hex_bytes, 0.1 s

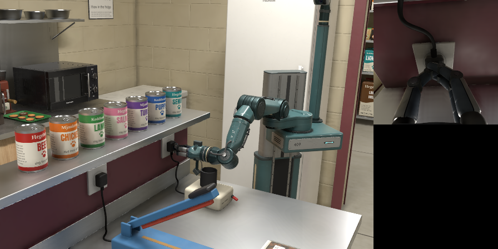R -37 525 1562, -86 0 52, -52 -1 -86, 0, tips 0 5 116, 10 -8 117, -10 -8 117. Camera 1594, 0 27 96, 100 -2 0

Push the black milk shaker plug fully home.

80180180C7FF800800FFF800800800800800800800800800
